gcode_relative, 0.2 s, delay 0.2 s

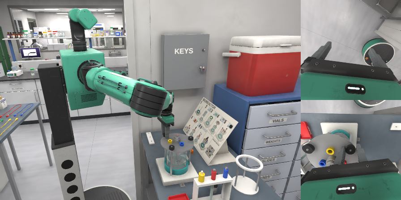R 387 -370 206, 0 0 -100, 8 100 0, 32. L 482 627 130, 0 0 -100, 0 -100 0, 110. Base. Camera -71 -1137 736, 41 84 -35, 90 -44 -2

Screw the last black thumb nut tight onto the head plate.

T1 G91 G1 X0.3 Y-0.1 Z0.2 A0.2 B-0.2 C-23.9 S15.4
